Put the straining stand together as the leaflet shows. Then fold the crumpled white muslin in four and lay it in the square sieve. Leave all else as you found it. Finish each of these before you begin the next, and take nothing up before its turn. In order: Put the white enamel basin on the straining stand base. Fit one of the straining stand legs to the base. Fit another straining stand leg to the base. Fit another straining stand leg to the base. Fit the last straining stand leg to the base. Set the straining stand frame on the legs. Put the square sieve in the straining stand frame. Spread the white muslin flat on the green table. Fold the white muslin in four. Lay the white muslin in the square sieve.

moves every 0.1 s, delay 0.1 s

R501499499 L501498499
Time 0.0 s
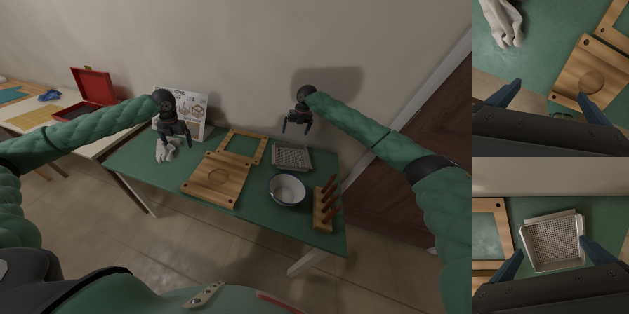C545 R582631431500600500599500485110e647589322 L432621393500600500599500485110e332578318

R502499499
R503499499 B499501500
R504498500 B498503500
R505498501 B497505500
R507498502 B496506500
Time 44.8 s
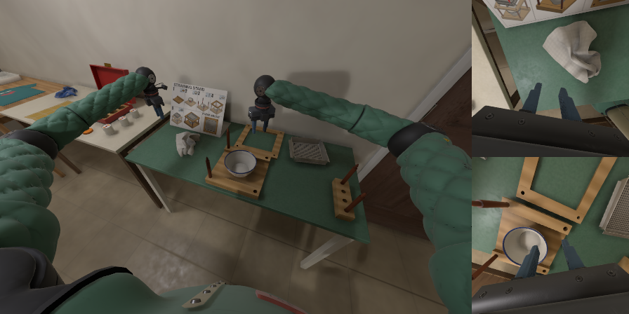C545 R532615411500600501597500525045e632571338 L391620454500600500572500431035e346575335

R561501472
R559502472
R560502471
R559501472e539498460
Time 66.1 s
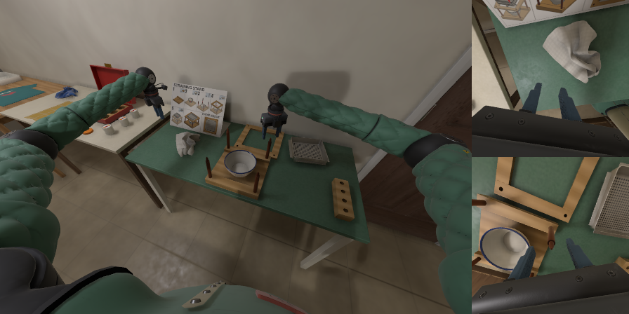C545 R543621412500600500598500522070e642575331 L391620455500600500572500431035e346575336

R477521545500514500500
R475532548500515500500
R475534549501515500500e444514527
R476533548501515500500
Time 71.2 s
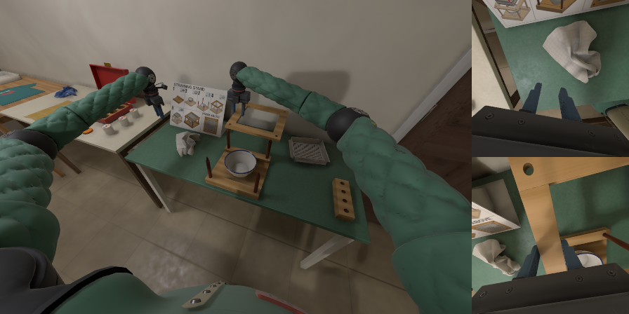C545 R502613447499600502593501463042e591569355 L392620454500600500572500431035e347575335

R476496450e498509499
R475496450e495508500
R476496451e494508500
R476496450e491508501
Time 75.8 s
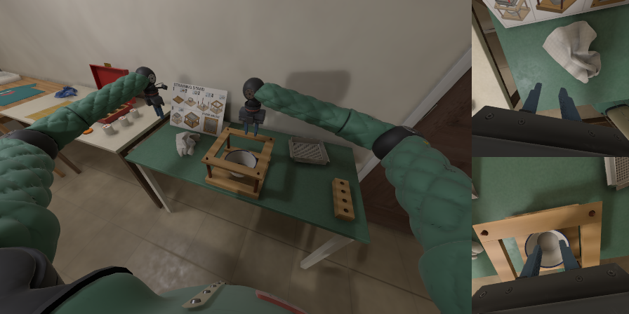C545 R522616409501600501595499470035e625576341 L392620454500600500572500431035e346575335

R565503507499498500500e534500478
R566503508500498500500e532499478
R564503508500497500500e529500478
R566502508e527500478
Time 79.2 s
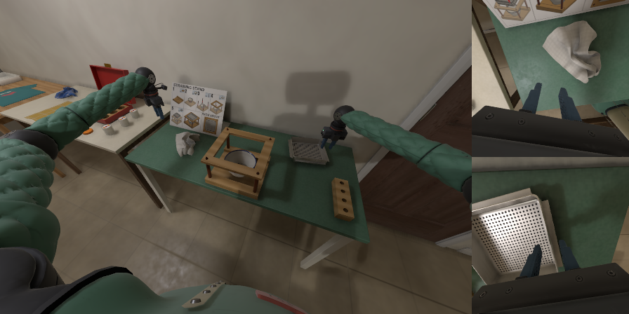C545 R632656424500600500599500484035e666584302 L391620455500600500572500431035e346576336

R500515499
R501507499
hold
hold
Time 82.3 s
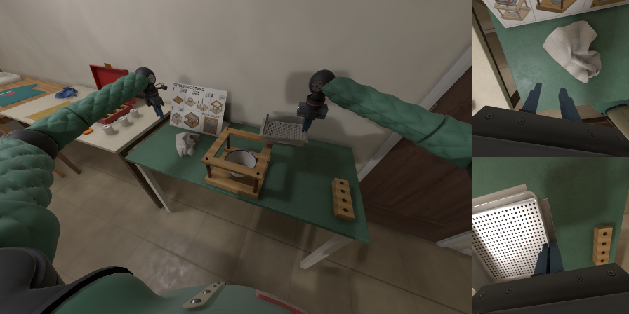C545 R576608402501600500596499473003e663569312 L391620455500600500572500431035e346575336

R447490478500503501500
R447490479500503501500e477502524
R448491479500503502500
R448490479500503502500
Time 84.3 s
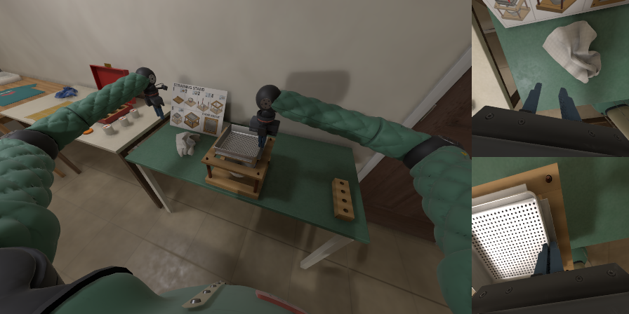C545 R528615384500600500593500464003e642577330 L391620455500600500572500431035e346576336

R501510498501500502500
R500511498
R500511499
R500511499
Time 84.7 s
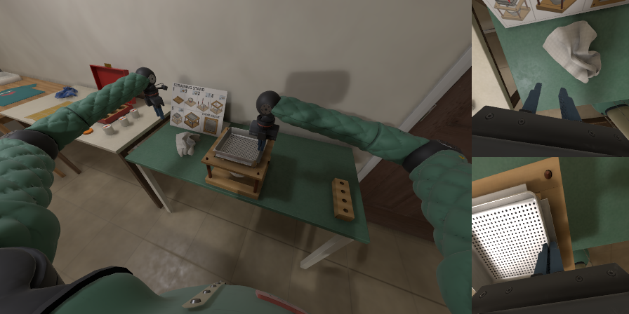C545 R528620384499600500593501464003e642580329 L391621455500600500572500431035e346576336

R501511499
R501509499500500500500
R500504499
hold
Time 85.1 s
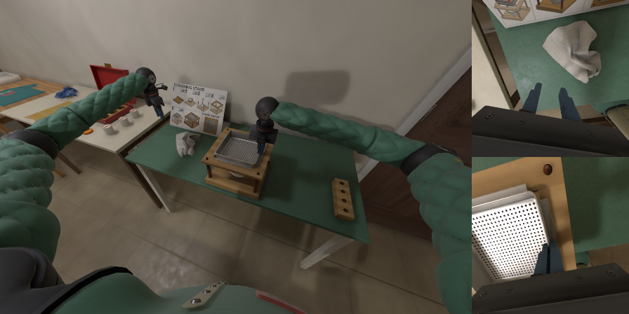C545 R528624384499600500593501464003e642582329 L391621455500600500572500431035e346576336

hold
hold
R501499499500500500529
hold
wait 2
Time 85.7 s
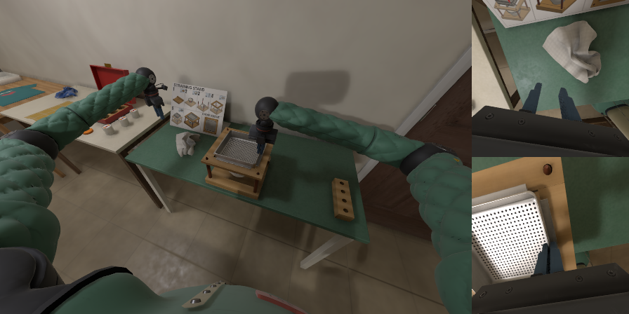C545 R528624384499600500593501464004e642582329 L391621455500600500572500431035e346576336

hold
hold
R501494498
R501487499
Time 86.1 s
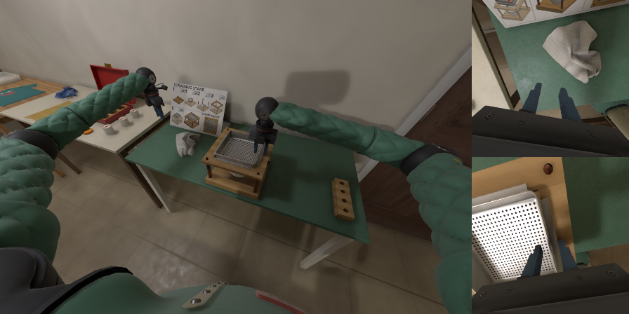C545 R528624384499600500593501464032e642582329 L391621455500600500572500431035e346576336

R500477499
R500467499
R501465499e495484508
R501470499e496485507
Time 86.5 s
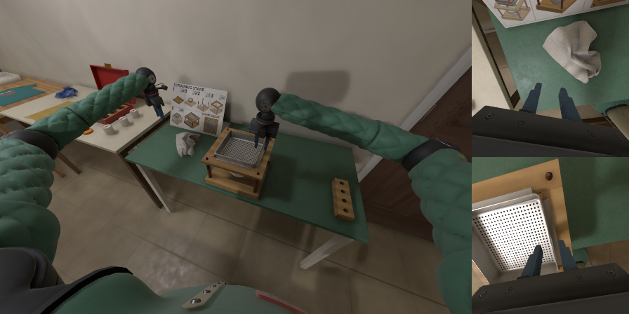C545 R528612384499600500593501464032e642576330 L391620455500600500572500431035e346576336

R501483498
R501492499
hold
hold
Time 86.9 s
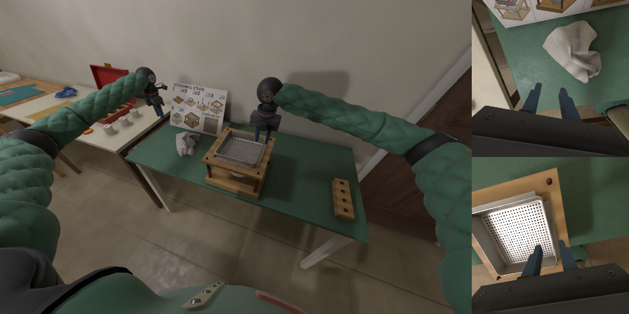C545 R528608384499600500593501464032e642573331 L391620455500600500572500431035e347575336

hold
hold
R501498498
hold
R502498498
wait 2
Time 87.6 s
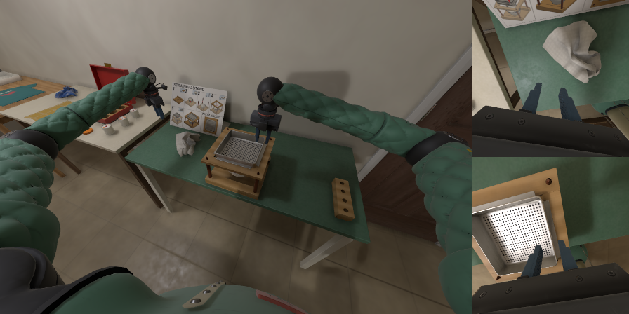C545 R528608384499600500593501464032e642573331 L391620455500600500572500431035e346575336

hold
Re497495503
Re499482504
Re501473504
Re500472504
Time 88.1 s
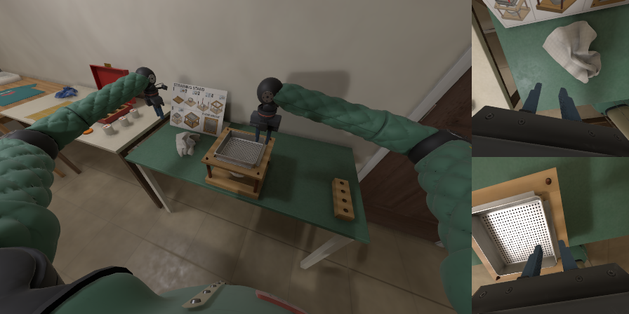C545 R528608383499600500593501464032e643570331 L391620455500600500572500431035e346575336

Re499470504
Re500470503
Re498473503
Re497473504
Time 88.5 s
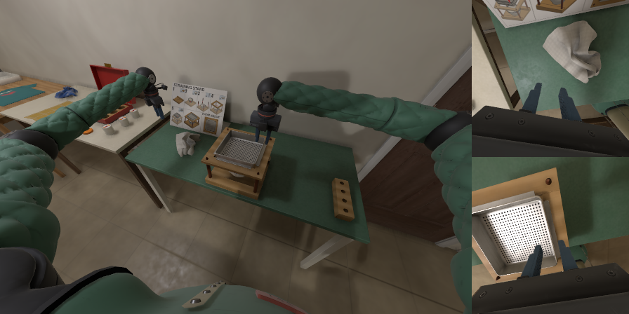C545 R528608384499600500593501464032e644556332 L391620455500600500572500431035e346575336

Re496479503
hold
hold
hold
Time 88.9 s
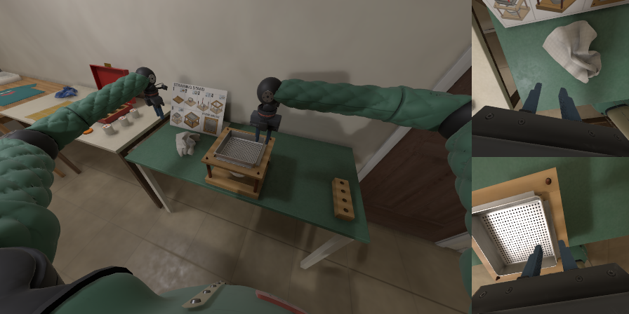C545 R528607384499600500593501464032e644547332 L391620455500600500572500431035e347575336

hold
hold
hold
L503498499 B500501501
L507498498 B501502502
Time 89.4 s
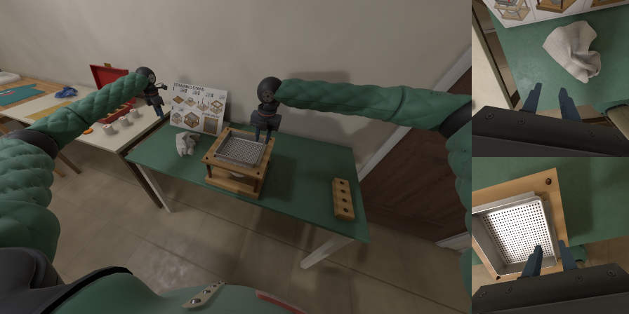C545 R528607384499600500593501464032e644547331 L391620455500600500572500431035e346575336

L511498498500501500500 B503504503
L514498498 B504506504
L516499499500501500500 B504507506
L520499497500501500500 B505508507
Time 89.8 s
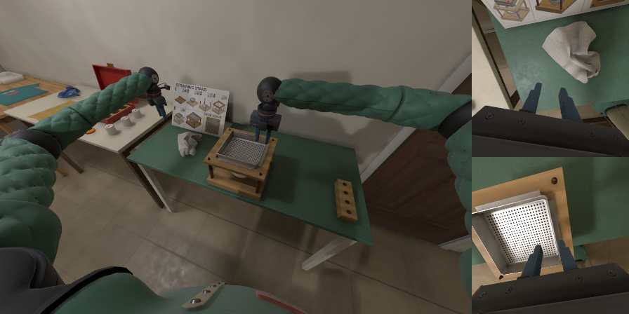C545 R528607384499600500593501464032e644548332 L397620454500600500571500430035e348576337

L523497496500502500500 B506510508
L526497496500502500500 B506511509
L527498497500502500500 B507512510
L530498496500502500500 B508513510
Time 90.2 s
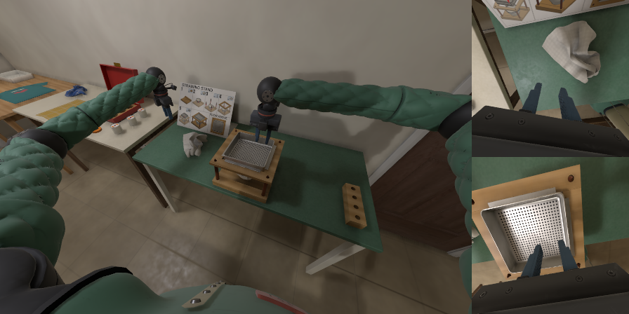C545 R528607384499600500593501464032e645547331 L405620454500600500570500428035e351577339

L531498496500502500500e516504512 B508514511
L532499495500502500500e517502514 B508514511
L533498494500503500500 B509515511
L534497494500503500500 B509515512
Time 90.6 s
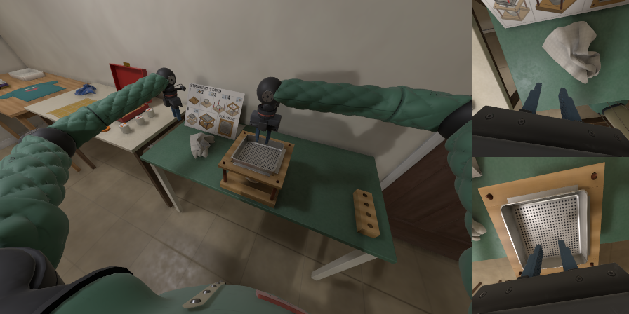C545 R528608384499600500593501464032e645548330 L418620452500600500567500426035e355578342

L532497494500502500500 B509514512
L532498494500502500500 B508514511
L532498494501502500500 B508514511
L530498494501502500500 B508514511
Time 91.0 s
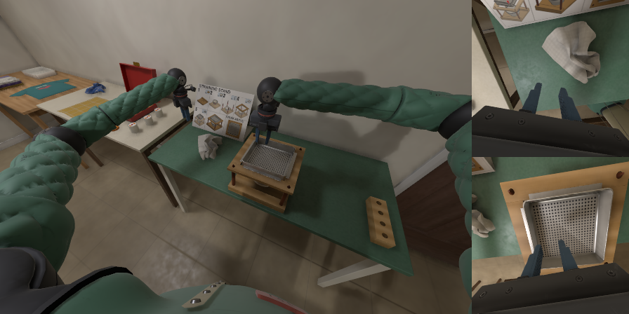C545 R528608383499600500593501464032e645548330 L431620450499600500565500424035e360580346

L527498494500502500500 B507512510
L526498494500502500500 B507512509
L524498494500502500500 B506510508
L521498494e515501510 B506509507
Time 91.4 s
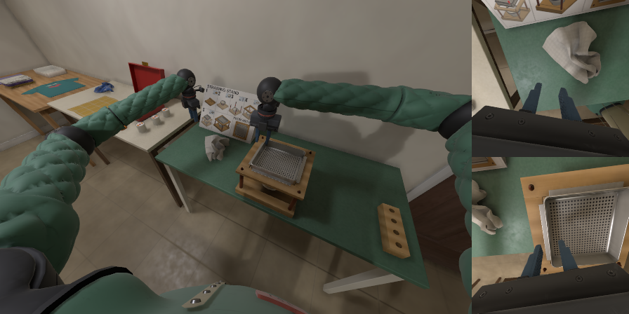C545 R528608383499600500593501464032e644547331 L444620448499600500562501422035e365582350

L517498495500501500500 B505508507
L514497496 B504507506
L510499497500501500500 B502505503
L508497497 B502503502
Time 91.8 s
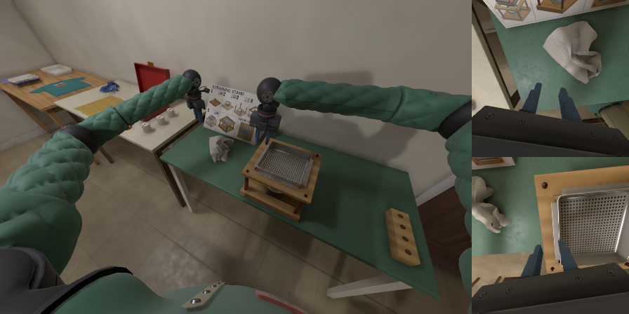C545 R528608383499600500593501464032e644548331 L449621447499600500561501421035e367582351

hold
hold
L501499499
hold
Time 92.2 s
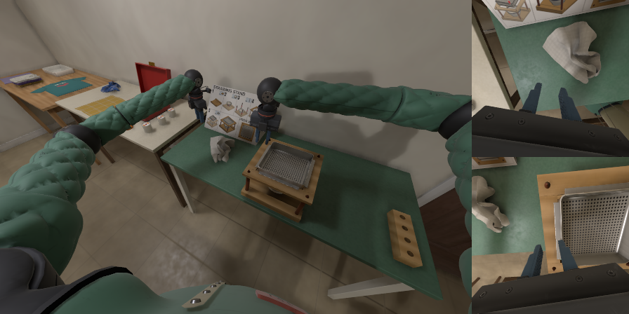C545 R528608383499600500593501464032e644548331 L450620446499600500561501421035e367582352

hold
hold
hold
hold
R494504502500503500503 L503503503500504500500
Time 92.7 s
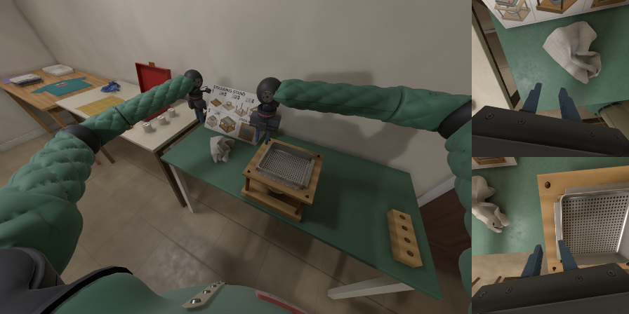C545 R528608384499600500593501464032e644548332 L450620447499600500561501421035e367582352

R485511506500506500500 L506508510500510500500
R471523512500511500500 L509518520499518500500
R461531517501516500500 L512526528499524500500
R454537520501518500500e454523528 L514535531499528499500
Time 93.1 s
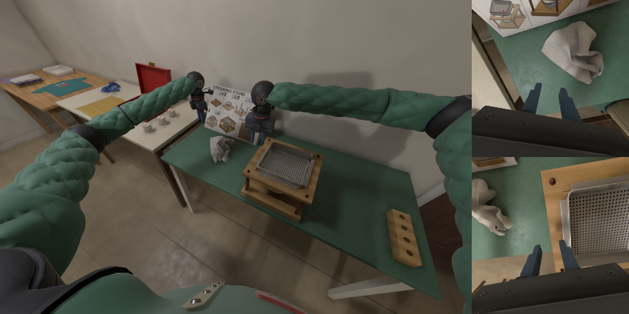C545 R522613387499600500590501456035e638551336 L452624451500600500550500413035e371583354

R452537521501519501500e450523527 L514540531499528499500
R450538521501520501500 L512545524500523500500
R450537521501520501500 L508544515501515500500
R450537520501520501500 L504536506501507500500
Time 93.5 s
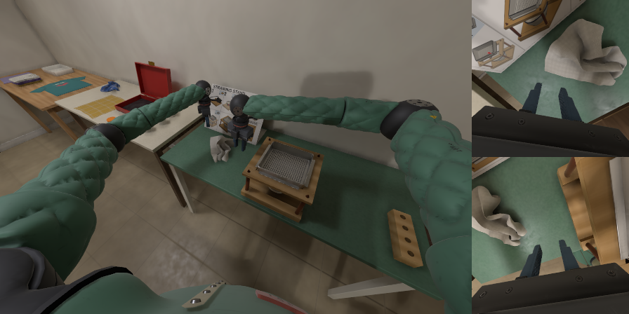C545 R502628395499600500575501434035e619559346 L457641463500600497515497401035e385586359

R451536520502520501500e444528516 L501523501e517509505
R452536520502519500500e442527514 L501511499
R456533519502517500500e446525510
R467526514501513501500
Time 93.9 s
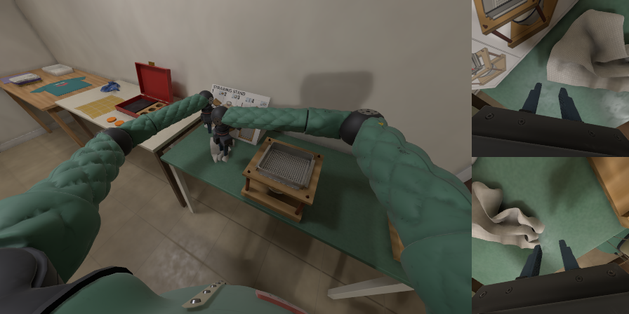C545 R482645404499600501553501415035e597570353 L458653465500600498508498400035e388590360

R477517510501510501500
R490506505 L501498499500501500500
hold
R501498499
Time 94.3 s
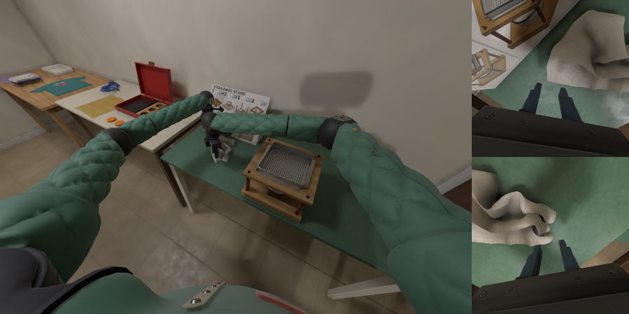C545 R471653409499600501541502409035e585575355 L459653465500600498508498400035e389590360

hold
hold
hold
L501497498
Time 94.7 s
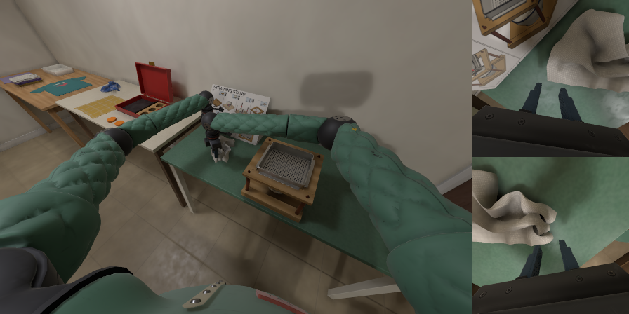C545 R471653409499600502541502409035e585575355 L458653465500600498508498400035e388590360

L502496497
L501496498
hold
hold
